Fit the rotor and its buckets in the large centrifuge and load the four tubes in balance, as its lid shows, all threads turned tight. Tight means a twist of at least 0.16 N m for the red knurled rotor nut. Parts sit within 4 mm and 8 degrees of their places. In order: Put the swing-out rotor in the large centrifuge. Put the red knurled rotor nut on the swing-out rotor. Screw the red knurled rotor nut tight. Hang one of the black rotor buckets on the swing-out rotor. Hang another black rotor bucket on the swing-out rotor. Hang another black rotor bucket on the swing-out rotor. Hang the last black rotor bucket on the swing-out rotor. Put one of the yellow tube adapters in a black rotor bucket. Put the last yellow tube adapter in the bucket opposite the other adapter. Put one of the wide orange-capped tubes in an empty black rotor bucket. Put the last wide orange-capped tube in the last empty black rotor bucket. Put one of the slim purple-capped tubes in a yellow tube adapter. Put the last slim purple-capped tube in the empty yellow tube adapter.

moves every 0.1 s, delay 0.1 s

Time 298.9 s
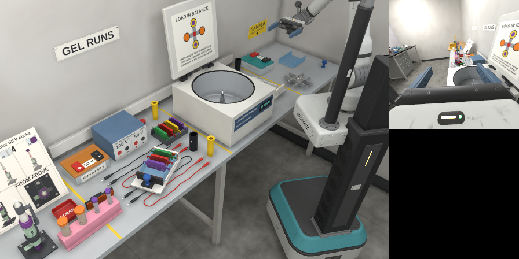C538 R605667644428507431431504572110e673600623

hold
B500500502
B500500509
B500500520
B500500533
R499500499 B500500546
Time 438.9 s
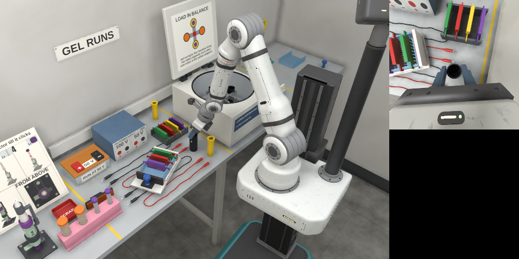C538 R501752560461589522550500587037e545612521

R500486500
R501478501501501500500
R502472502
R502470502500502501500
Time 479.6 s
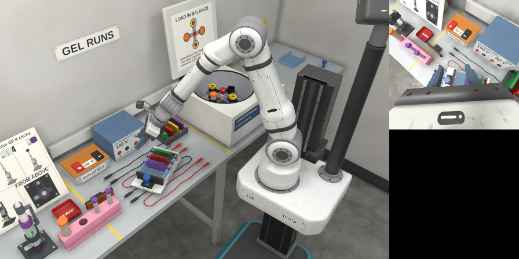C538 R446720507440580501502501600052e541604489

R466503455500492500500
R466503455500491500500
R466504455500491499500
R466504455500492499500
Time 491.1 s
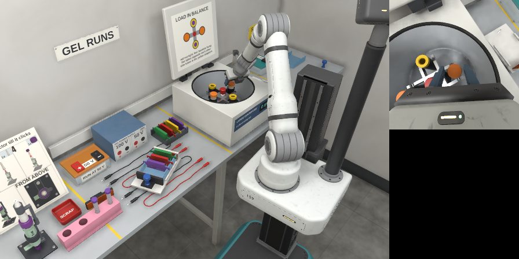C538 R551732638480583552593500536047e572618542

R491482489
R482481477500499500500
R473483466500497500500
R468487459500494500500
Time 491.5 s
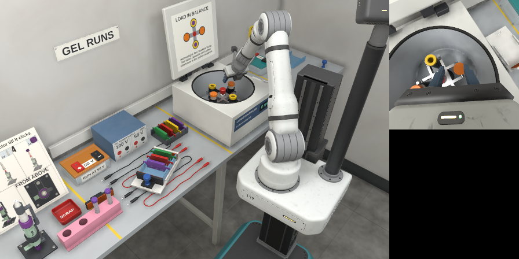C538 R547725634479583552593500537047e571614535

R466491457500492500500
R465493456500490501500
R464494456500488501500
R464495456501487501500
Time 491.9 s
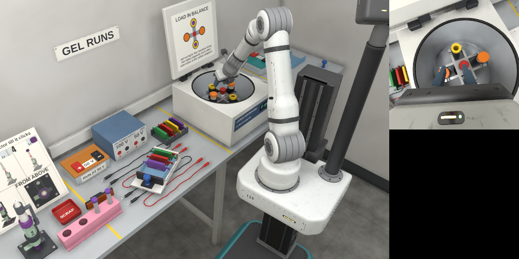C538 R533721616473582550588500547040e567607523

R464496455501486501500
R465496455500486501500
R465497455500486500500
R464498455500486500500
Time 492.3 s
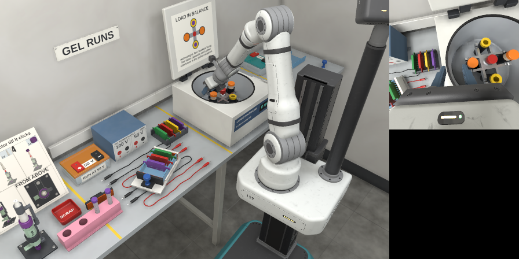C538 R517718596463581545577500564040e565602513

R464499455500486501500
R464499455500486501500
R465499455500486501500
R465500455500486501500
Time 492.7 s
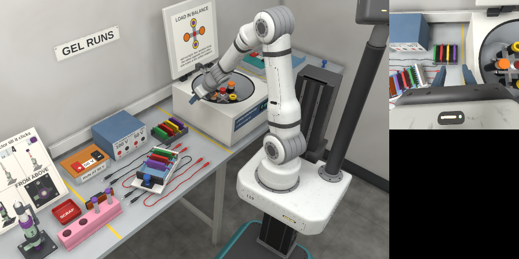C538 R500718575453581536561500580040e562600503

R465500455500486501500
R464500455500486501500
R464501455500486501500
R465501455500486501500
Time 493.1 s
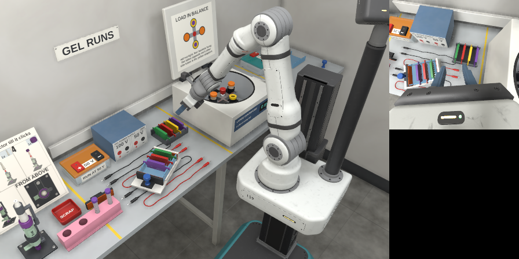C538 R484718555446580526543499590040e558599498

R465502455499486501500
R465502454499486502500
R465502455500486502500
R465502455500486501500
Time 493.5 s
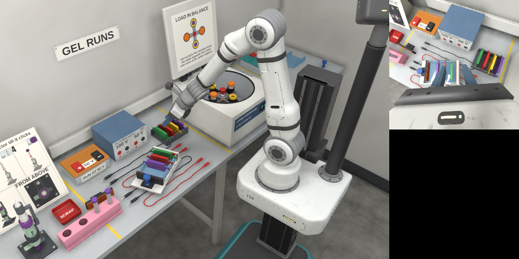C538 R469718535441579514524500597040e552600494

R465502455500487501500
R465503455500487501500
R466503454499486501500
R466504455499486501500
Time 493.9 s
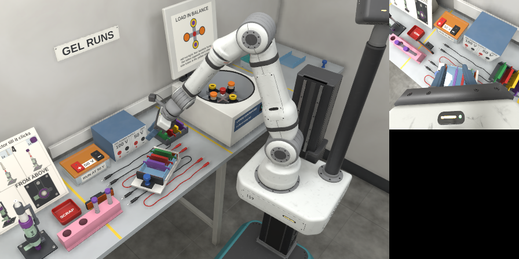C538 R456719518438579505507500600040e546602492

R466504455499486501500
R465505455500486501500
R466505455500486501500
R466506455499486501500
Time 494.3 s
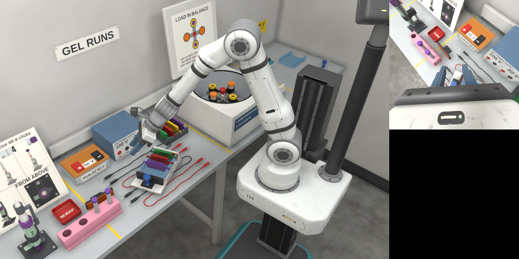C538 R441721498438578491486500599040e536606489

R466507455499487501500
R466509456499488501500
R466511457499490501500
R467514459500492501500
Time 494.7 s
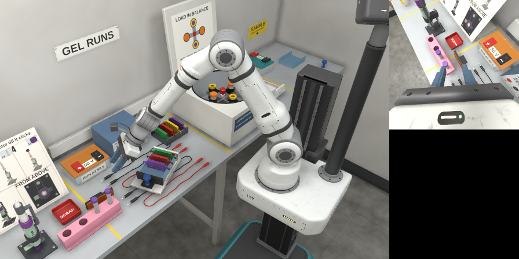C538 R426725479440577479467500594040e525612484

R471517465500494501500
R476519472
R483517483499499501500
R490513492
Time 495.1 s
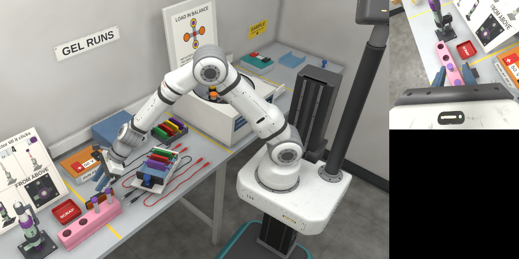C538 R414732463442577474459500591040e513621478

R496507498
hold
hold
hold
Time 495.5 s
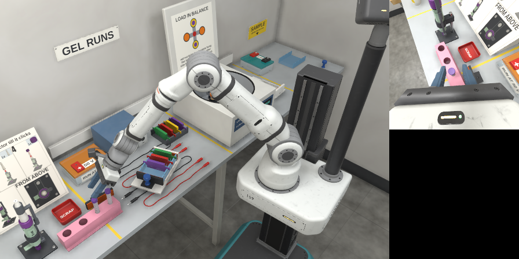C538 R411736461441576473459500591040e510624477

hold
R502504498500498500500
R503508496501496500500
R502513495501496500500
R499515495500497500500
